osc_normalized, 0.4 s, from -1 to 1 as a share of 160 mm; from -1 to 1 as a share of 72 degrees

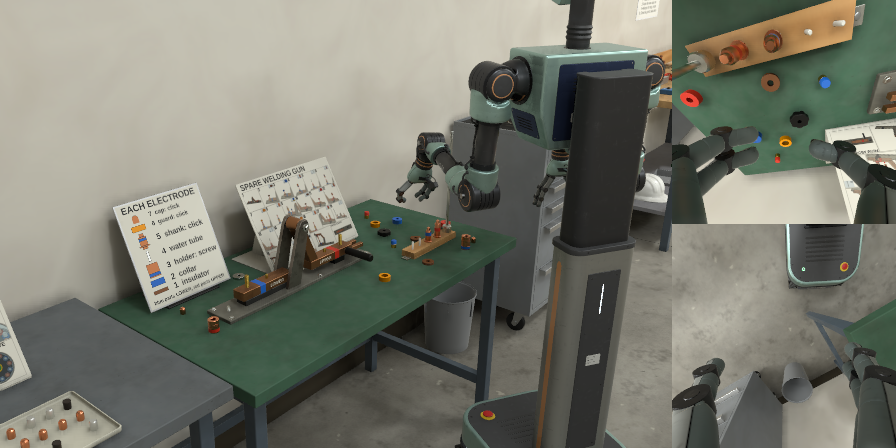R 400 -246 126, 0 0 -100, 0 100 0, 126, tips 0 -75 146, 12 74 147, -12 74 147. L 503 259 149, 36 11 -93, -24 97 2, 48, tips 0 33 130, 12 -32 130, -12 -32 131. Base. Camera -1560 1228 940, 88 -30 -36, -32 -95 -1

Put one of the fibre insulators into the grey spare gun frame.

[0.000, 0.000, 0.000, 0.000, 0.000, 0.000, -1.00, 0.000, 0.000, 0.000, 0.000, 0.000, 0.000, 0.000, 0.000, 0.000, -0.016, -0.097, -0.501, -0.103, 0.211, 0.187, 0.24, 0.000, 0.000, 0.000, 0.000, 0.000, 0.000, 0.000, 0.000, 0.000, 0.000, 0.000, 0.000]
